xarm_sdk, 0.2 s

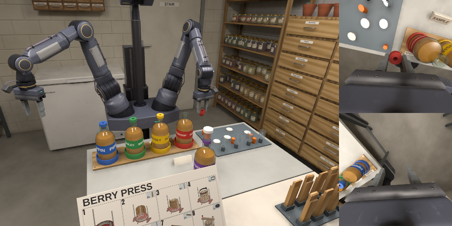R 280 -541 1032, 0 0 -100, -49 -87 0, 60. L 315 289 942, 0 0 -100, 14 -99 0, 37. Base. Camera 1269 -271 1447, -84 32 -43, 34 94 2
right.set_servo_cartesian([279.7, -541.1, 1031.8, 179.9, 0.2, -29.6])
right.set_gripper_position(466)
left.set_servo_cartesian([315.4, 288.7, 941.6, -179.8, -0.1, 8.2])
left.set_gripper_position(283)
base.move(0.0, 0.0, 0.0)

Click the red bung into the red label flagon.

right.set_servo_cartesian([279.8, -540.9, 1031.9, 179.9, 0.2, -29.6])
left.set_servo_cartesian([323.7, 253.5, 980.2, -179.8, 0.0, 4.2])
left.set_gripper_position(0)
